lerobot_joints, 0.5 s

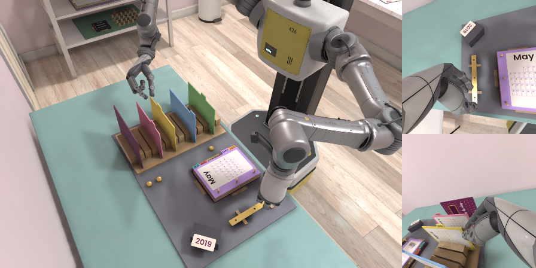R joints 116 64 -122 101 -151 3 -22, 702 -121 137, 11 81 -57, 99 -14 -1, 0, tips 17 39 134, 17 63 136, 7 47 80, -11 44 71. L joints 65 69 -46 92 86 -103 61, 634 401 94, -51 -23 -83, -75 -36 56, 32, tips 15 -27 134, 25 -75 135, 7 -75 135, -11 -44 71. Torso joints 520. Base. Camera 1092 632 853, -43 -51 -75, -77 64 1
{"right_j1.pos": 116.2, "right_j2.pos": 63.8, "right_j3.pos": -122.0, "right_j4.pos": 101.3, "right_j5.pos": -151.3, "right_j6.pos": 2.9, "right_j7.pos": -21.6, "right_grip.pos": 0, "right_thumb_x.pos": 16.6, "right_thumb_y.pos": 38.6, "right_thumb_z.pos": 134.1, "right_index_x.pos": 17.2, "right_index_y.pos": 62.7, "right_index_z.pos": 135.7, "right_middle_x.pos": 7.0, "right_middle_y.pos": 47.2, "right_middle_z.pos": 80.1, "right_ring_x.pos": -10.8, "right_ring_y.pos": 43.6, "right_ring_z.pos": 71.0, "left_j1.pos": 65.1, "left_j2.pos": 68.7, "left_j3.pos": -45.6, "left_j4.pos": 92.2, "left_j5.pos": 86.0, "left_j6.pos": -103.4, "left_j7.pos": 60.8, "left_grip.pos": 31, "left_thumb_x.pos": 14.6, "left_thumb_y.pos": -26.5, "left_thumb_z.pos": 134.3, "left_index_x.pos": 25.4, "left_index_y.pos": -75.1, "left_index_z.pos": 135.1, "left_middle_x.pos": 6.6, "left_middle_y.pos": -74.7, "left_middle_z.pos": 135.3, "left_ring_x.pos": -10.8, "left_ring_y.pos": -43.6, "left_ring_z.pos": 71.2, "t1.pos": 520.3, "forward.pos": 0.0, "left.pos": 0.0, "turn_left.pos": 0.0}

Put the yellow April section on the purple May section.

{"right_j1.pos": 113.8, "right_j2.pos": 62.0, "right_j3.pos": -119.3, "right_j4.pos": 99.2, "right_j5.pos": -141.3, "right_j6.pos": 3.6, "right_j7.pos": -32.2, "right_grip.pos": 0, "right_thumb_x.pos": 17.1, "right_thumb_y.pos": 39.2, "right_thumb_z.pos": 134.3, "right_index_x.pos": 16.6, "right_index_y.pos": 61.9, "right_index_z.pos": 135.6, "right_middle_x.pos": 7.0, "right_middle_y.pos": 47.3, "right_middle_z.pos": 80.2, "right_ring_x.pos": -10.8, "right_ring_y.pos": 43.7, "right_ring_z.pos": 70.7, "left_j1.pos": 65.2, "left_j2.pos": 68.7, "left_j3.pos": -45.5, "left_j4.pos": 92.2, "left_j5.pos": 86.1, "left_j6.pos": -103.5, "left_j7.pos": 60.8, "left_grip.pos": 31, "left_thumb_x.pos": 14.5, "left_thumb_y.pos": -26.4, "left_thumb_z.pos": 133.9, "left_index_x.pos": 25.4, "left_index_y.pos": -75.3, "left_index_z.pos": 135.2, "left_middle_x.pos": 6.6, "left_middle_y.pos": -75.5, "left_middle_z.pos": 135.4, "left_ring_x.pos": -10.8, "left_ring_y.pos": -44.0, "left_ring_z.pos": 71.4, "t1.pos": 519.5, "forward.pos": -0.1, "left.pos": -0.1, "turn_left.pos": 0.0}
